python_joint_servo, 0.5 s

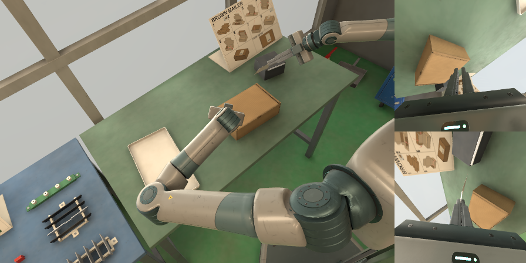R joints 72 57 -80 110 69 -39 -43, 702 -194 1052, 56 54 -63, -77 4 -64, 0. L joints 59 44 -73 125 34 -66 33, 631 104 999, 63 -37 -69, 66 71 22, 10. Torso joints 792. Base. Camera 21 477 1869, 55 -21 -81, -51 -85 -13
right.servo_j([1.255, 0.987, -1.388, 1.911, 1.200, -0.674, -0.745])
right.gripper.move(0.000)
left.servo_j([1.030, 0.775, -1.278, 2.188, 0.593, -1.151, 0.581])
left.gripper.move(0.010)
torso.move(0.792)
base.move(0.000, 0.000, 0.000)

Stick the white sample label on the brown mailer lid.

right.servo_j([1.218, 0.814, -1.377, 2.078, 0.923, -0.812, -0.444])
left.servo_j([1.389, 0.481, -1.431, 1.549, 1.494, -1.331, -0.431])
left.gripper.move(0.000)
